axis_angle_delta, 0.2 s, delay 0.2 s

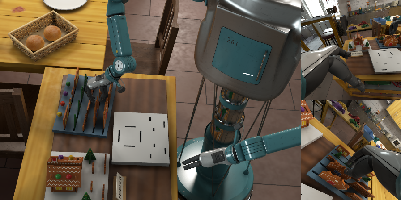R 390 -463 151, 1 0 -100, 41 -91 0, 14, tips 15 32 124, 21 61 126, 4 61 125. L 499 45 241, -30 -40 -87, -79 61 -1, 96, tips 15 12 123, 21 -106 124, 4 -106 125. Base. Camera 1497 279 1624, -61 -28 -74, -49 87 8

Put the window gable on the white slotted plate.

right position: 0.0 0.0 -3.6; rotation: 0.05 0.75 0.65 0.1; gripper: 1.4; thumb: 0.0 0.0 0.0; index: 0.0 0.0 0.0; middle: 0.0 -0.1 0.0
left position: 0.0 0.0 0.0
base: 0.0 0.0 0.0
